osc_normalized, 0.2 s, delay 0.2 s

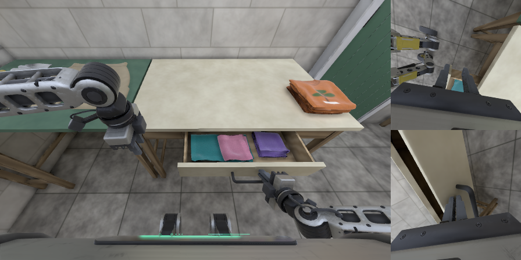R 296 -263 726, 78 7 -62, -62 8 -78, 4. L 322 174 896, 0 0 -100, 100 8 0, 30. Base. Head 0 52. Camera 114 0 1239, 62 0 -79, 0 -100 0

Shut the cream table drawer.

[0.159, 0.001, 0.000, 0.000, 0.000, 0.000, 0.86, 0.000, 0.000, 0.000, 0.000, 0.000, 0.000, 0.45, 0.000, 0.000, 0.000, 0.000, 0.000]
